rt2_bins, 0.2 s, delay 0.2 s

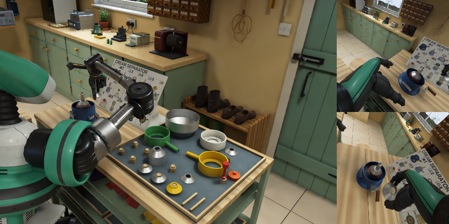R 614 -32 184, -1 0 -100, 95 31 -1, 53, tips 15 13 125, 24 80 126, 6 80 125, -9 41 61, -21 40 56. L 577 242 171, 25 -78 -57, -95 -31 1, 96, tips 15 12 123, 23 -106 124, 6 -106 125, -10 -40 66, -21 -39 60. Base. Camera -562 -569 738, 88 13 -45, 17 -98 5

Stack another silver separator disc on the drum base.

0 146 157 127 128 128 128 154 128 128 128 128 128 128 128 128 128 128 128 128 128 128 128 128 128 128 128 128 128 0 128 128 128 128 128 128 128 128 128 128 128 128 128 128 128 128 128 128
